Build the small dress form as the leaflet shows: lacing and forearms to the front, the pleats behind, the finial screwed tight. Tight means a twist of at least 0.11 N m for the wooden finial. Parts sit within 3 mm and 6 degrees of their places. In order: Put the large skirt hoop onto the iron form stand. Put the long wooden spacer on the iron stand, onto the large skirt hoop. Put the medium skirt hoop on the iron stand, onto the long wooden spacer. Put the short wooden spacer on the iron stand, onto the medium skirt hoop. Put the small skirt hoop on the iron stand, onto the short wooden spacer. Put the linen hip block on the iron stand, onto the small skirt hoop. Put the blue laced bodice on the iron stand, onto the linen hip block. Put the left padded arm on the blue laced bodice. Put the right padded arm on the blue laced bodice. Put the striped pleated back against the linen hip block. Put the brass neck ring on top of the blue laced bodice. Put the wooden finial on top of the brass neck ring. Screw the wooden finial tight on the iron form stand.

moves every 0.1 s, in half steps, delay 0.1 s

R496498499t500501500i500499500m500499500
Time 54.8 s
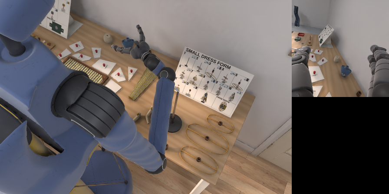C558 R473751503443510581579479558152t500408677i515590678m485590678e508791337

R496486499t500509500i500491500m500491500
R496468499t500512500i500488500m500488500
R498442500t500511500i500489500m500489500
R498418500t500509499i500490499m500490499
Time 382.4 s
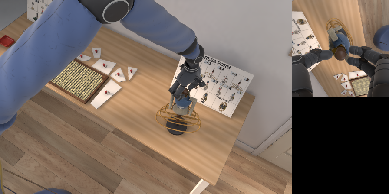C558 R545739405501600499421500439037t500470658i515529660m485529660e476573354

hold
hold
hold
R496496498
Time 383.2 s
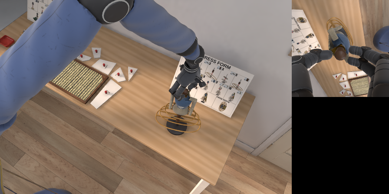C558 R545739405500600500421500439037t500470658i515529660m485529660e476573353

hold
R502496500t500505501i500495500m500495501
R504496501
Ri500495500m500495500
R500498498500506500500t500503500i500495500m500494500
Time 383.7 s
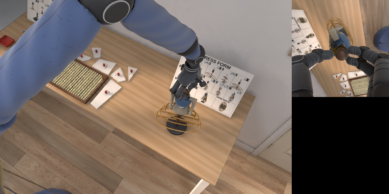C558 R546739405500600500421500439029t500474659i515525660m485525661e476573353

R498496498500542500500i500495500m500494500
R499496496500582500500t500503500i500495500m500495500
R499496494500604500500t500503500i500498500m500494500
R499498496500608500500t500504500i500501500m500499500e540536457
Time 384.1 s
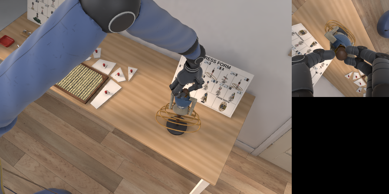C558 R546739405500600500403500474021t500476659i515520660m485520661e479575349

R498498498500608498500t500504499m500500499
R498498498500608498500t500500499i500498499m500498498
R496498498500608500500t500501498i500495498m500496498
R496496498500608500500t500502498i500494498m500494498
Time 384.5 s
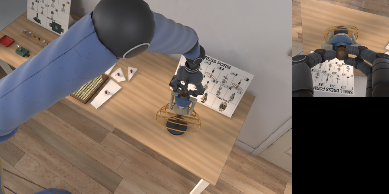C558 R546739405501600500413500550019t500478659i515521660m485519660e486579337

R496496498500608500500t500504498e532544472
R496496498500608500500
R496496498500608500500t500505498i500496499
R496496499500608500500
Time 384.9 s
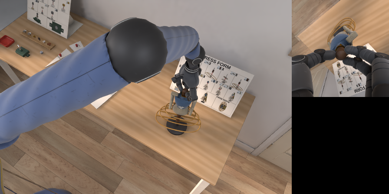C558 R546739405500600500473500596017t500478658i515519660m485516660e492586328

R494496499500608500500m500497500
R494496499500608500500i500496498
R496496501500608500500
R496498501500608500500e523546491
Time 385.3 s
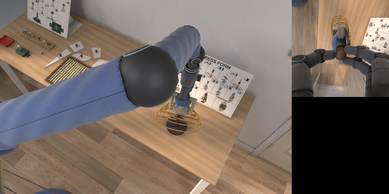C558 R545739404500600501550500587017t500478659i515518660m485516660e497595319

R496498501500606498500
R496496503500600498500
R496496503500564500500
R498498502
